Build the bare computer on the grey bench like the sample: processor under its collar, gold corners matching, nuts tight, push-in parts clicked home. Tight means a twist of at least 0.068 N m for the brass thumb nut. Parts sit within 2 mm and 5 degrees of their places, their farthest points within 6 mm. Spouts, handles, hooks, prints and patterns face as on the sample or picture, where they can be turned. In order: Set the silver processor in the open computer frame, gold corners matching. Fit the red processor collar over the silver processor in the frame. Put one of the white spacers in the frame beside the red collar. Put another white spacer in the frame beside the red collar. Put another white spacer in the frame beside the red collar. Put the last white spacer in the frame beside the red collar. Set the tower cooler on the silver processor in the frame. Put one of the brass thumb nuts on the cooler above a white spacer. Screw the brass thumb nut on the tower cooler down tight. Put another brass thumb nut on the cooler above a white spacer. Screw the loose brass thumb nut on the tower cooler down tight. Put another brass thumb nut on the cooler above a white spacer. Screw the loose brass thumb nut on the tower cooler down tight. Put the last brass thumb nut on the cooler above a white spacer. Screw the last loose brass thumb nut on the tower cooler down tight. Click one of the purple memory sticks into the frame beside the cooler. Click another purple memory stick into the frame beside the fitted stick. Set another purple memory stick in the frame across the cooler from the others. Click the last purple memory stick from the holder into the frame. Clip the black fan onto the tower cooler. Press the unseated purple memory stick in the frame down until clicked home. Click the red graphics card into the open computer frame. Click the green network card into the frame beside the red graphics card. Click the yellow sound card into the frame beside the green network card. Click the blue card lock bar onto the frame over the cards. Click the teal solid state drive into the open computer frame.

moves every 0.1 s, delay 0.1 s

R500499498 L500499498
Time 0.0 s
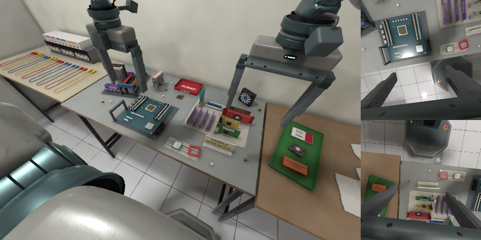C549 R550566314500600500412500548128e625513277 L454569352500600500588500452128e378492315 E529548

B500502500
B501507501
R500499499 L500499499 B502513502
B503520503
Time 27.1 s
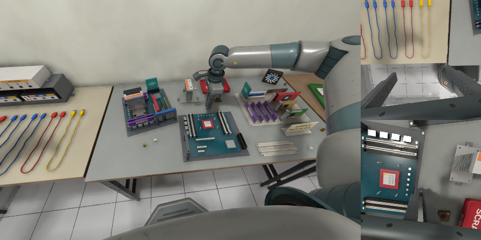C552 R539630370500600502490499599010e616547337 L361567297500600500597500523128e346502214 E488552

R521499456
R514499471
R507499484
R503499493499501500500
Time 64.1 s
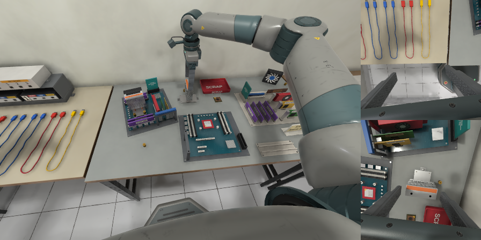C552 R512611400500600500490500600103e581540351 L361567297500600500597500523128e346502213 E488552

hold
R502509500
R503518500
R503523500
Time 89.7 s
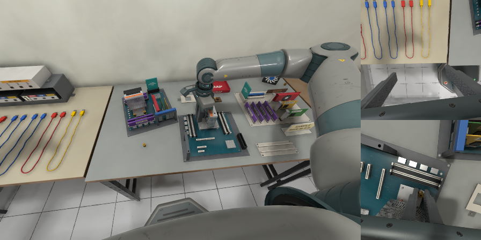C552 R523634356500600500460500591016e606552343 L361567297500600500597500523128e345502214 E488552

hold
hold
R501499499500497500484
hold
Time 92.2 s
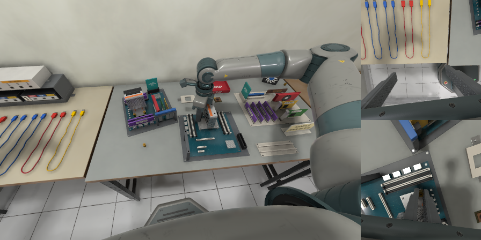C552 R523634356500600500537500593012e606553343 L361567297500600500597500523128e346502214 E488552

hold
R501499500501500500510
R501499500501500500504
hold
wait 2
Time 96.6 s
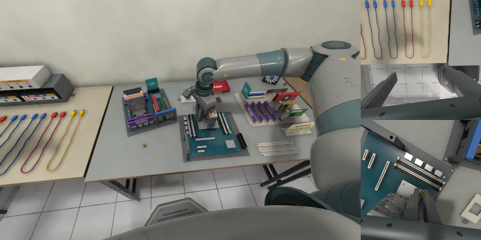C552 R523634356500600500473500596012e606552343 L361567297500600500597500523128e346502214 E488552

R501499500500540500500
hold
hold
hold
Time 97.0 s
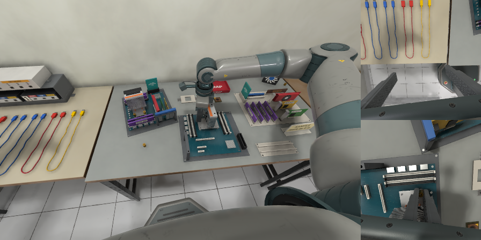C552 R523634356500600500517500599012e606553343 L361567297500600500597500523128e346502214 E488552

hold
R501499499501501500510
R501499499501500501506
hold
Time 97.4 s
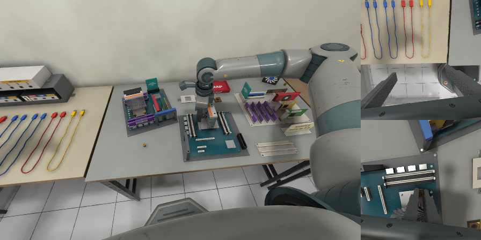C552 R523634357500600500518500598021e606553343 L361567297500600500597500523128e346502214 E488552

R501500499500500500500
R501497499
R501484499
R498470498500499500500
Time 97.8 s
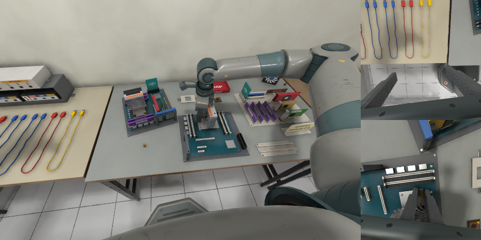C552 R523634356500600500518500598018e606552343 L361567297500600500597500523128e345502214 E488552

R482467490500494500500e486481507
R464473479500488500508e466484515
R447484471500484500500e449489521
R438491466500482500500
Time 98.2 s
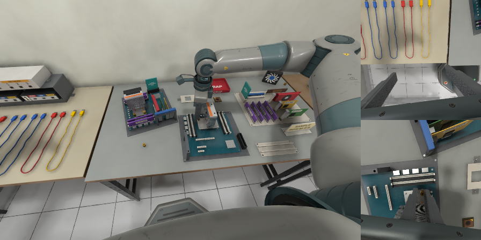C552 R516624353500600500510500599026e598547347 L361567297500600500597500523128e345501214 E488552

R436497465500481500500
R435499464500481500500
R435499464500481501500
R435499463500481501500e426502510
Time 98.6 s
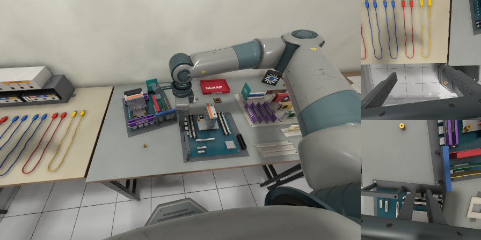C552 R496624342501600500490500599026e576548353 L361569297500600500597500523128e345502214 E488552

R435500463500481501500e426499506
R435503464500481501500
R437510465500481501500
R441518467500482501500
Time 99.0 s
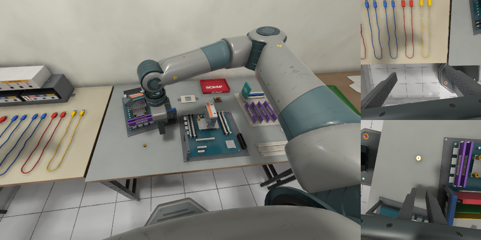C552 R475624331500600500469500595026e553547354 L361567297500600500597500523128e346502214 E488552

R455528474500484501500
R471533483500487501500
R486526491
R495515496
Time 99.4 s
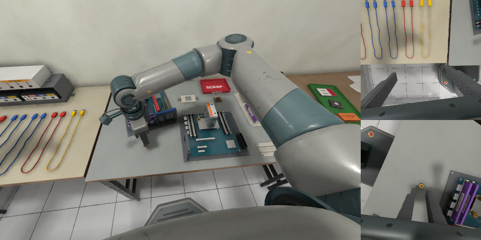C552 R461633323500600500453500588026e539554353 L361567297500600500597500523128e346501214 E488552

hold
hold
hold
hold
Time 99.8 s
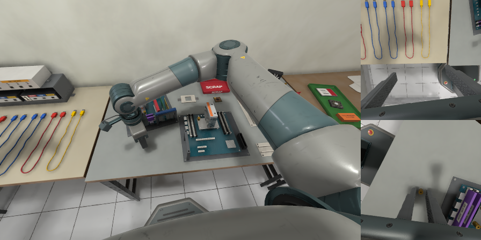C552 R460635323500600500451500587026e538555352 L361567297500600500597500523128e346501214 E488552

R502505500
R502510501
R502513500
R501511500
R501507500
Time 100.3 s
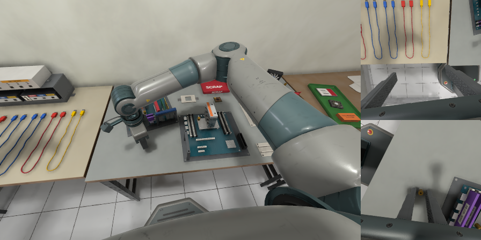C552 R460638323500600500451500587026e538557352 L361567297500600500597500523128e346501214 E488552

R501504500
R501502499
hold
hold
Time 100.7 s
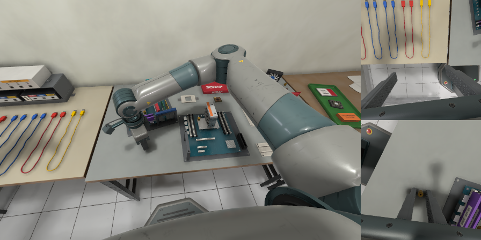C552 R460640323499600500451500587026e539558352 L361567297500600500597500523128e346501214 E488552

R501499499500499500474
hold
hold
hold
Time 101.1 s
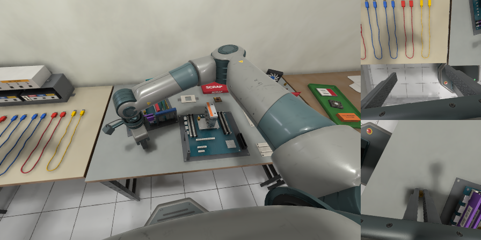C552 R460640323500600500451500587011e538558352 L361567297500600500597500523128e346501214 E488552

R501497500
R502485500
R504469501
R510453502
R519445505
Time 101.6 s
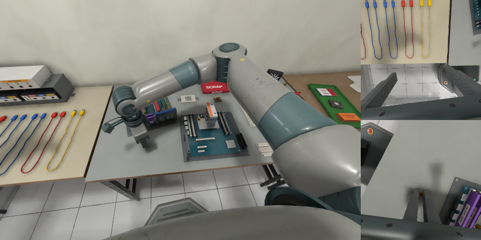C552 R460635323499600500451499587011e540553353 L361567297500600500597500523128e346501214 E488552

R532447509
R545455513
R556469517e557477502
R563481519
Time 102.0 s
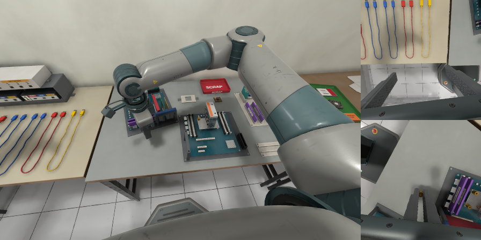C552 R470619326499600500450499587011e554543354 L362567297500600500597500523128e346501214 E488552

R566491520
R567496520
R568498520
R568500520
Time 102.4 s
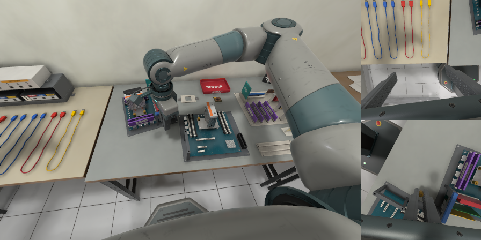C552 R491615333499600500450499587011e577542352 L361567297500600500597500523128e346502214 E488552

R568503520
R566508520e568505478
R561518519
R554529516
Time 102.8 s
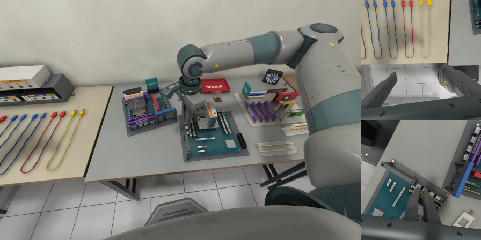C552 R512616340499600500450499587011e599544346 L361567297500600500597500523128e346502214 E488552

R539536511
R525537507
R512527503
hold
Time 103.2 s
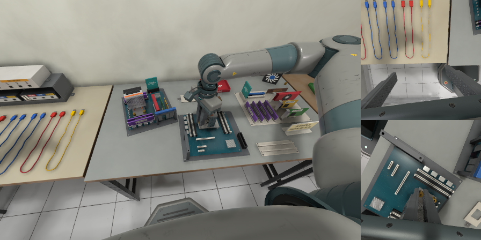C552 R524627344499600500450500587011e609550342 L361566297500600500597500523128e346501214 E488552

hold
hold
hold
R501502499
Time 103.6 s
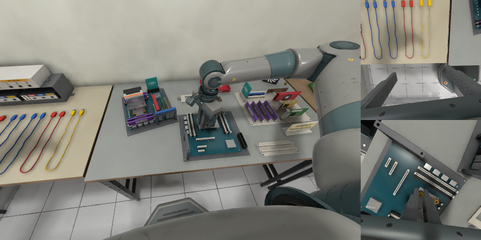C552 R525629344500600500450500587011e609551342 L361566297500600500597500523128e346501214 E488552

R501505499
R500506499
R500505499
R500503499
